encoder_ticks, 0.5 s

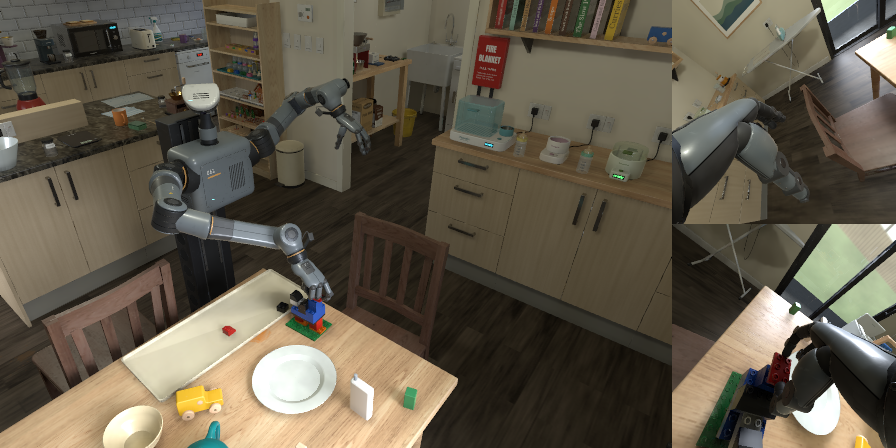R joints 84 54 -94 95 54 -57 83, 690 -125 149, 0 0 -100, 99 -11 0, 25, tips 17 18 108, 26 74 109, 6 45 63, -13 42 57. L joints 96 125 -69 115 -80 79 -151, 433 378 432, 1 0 -100, -97 -26 -1, 96, tips 17 13 122, 29 -106 123, 6 -107 125, -18 -107 121. Torso joints 603. Base. Camera 1451 -943 1106, -54 66 -52, 77 64 0
3000,2660,983,3134,2657,1401,2987,25,17,18,108,26,74,109,6,45,63,-13,42,57,3144,3470,1263,3353,1136,2944,331,96,17,13,122,29,-106,123,6,-107,125,-18,-107,121,603,0,0,2048

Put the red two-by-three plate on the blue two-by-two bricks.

2991,2650,980,3125,2647,1406,2993,10,18,25,107,25,67,107,6,45,63,-13,42,57,3144,3470,1263,3352,1136,2944,331,96,17,13,122,29,-106,123,6,-107,125,-18,-107,121,603,0,0,2048
